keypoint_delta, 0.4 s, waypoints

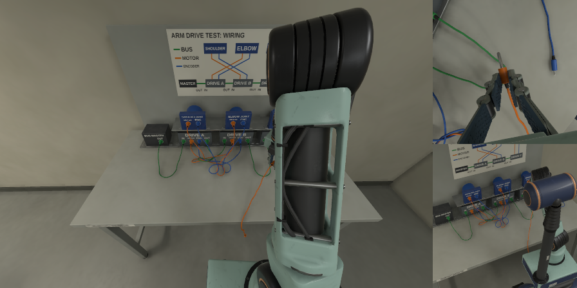R 272 556 482, 15 98 16, 73 0 -68, 14. Base. Camera 664, 0 67 74, 100 0 0

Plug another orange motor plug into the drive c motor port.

R576522576476496508465496550 B500500500
